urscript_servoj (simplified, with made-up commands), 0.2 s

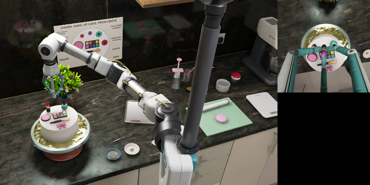R joints 85 60 -54 53 -112 113 9, 571 -567 1253, 0 0 -100, -93 37 0, 13, tips 0 -13 199, 10 7 199, -12 7 200. Torso joints 533. Base. Camera 244 844 2395, -7 -78 -62, -100 5 5
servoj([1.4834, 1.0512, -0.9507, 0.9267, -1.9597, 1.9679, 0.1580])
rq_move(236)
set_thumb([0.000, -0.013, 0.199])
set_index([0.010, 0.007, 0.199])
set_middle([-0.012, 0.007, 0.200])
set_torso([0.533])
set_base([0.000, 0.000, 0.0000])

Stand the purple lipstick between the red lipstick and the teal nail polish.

servoj([1.4811, 1.0561, -0.9979, 0.9299, -1.9235, 1.9276, 0.1717])
rq_move(255)
set_thumb([0.000, -0.009, 0.198])
set_index([0.005, 0.005, 0.197])
set_middle([-0.008, 0.005, 0.198])
set_torso([0.537])
set_base([0.000, 0.000, 0.0001])
